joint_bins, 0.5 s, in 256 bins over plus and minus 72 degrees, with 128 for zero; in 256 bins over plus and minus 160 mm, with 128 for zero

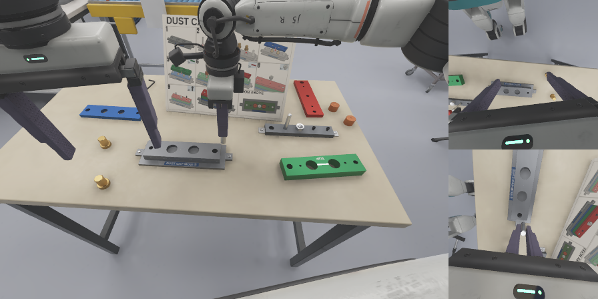R joints 102 19 -101 82 -78 85 -15, 506 -75 105, 0 -1 -100, 97 -24 0, 15. L joints 125 36 -102 110 120 -90 71, 380 130 228, 0 0 -100, 0 100 0, 128. Torso joints 353. Base. Camera 145 -13 467, 62 -11 -77, -18 -98 0

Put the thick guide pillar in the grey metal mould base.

126 123 128 128 127 126 133 0 128 128 128 128 128 128 128 255 128 128 128 128
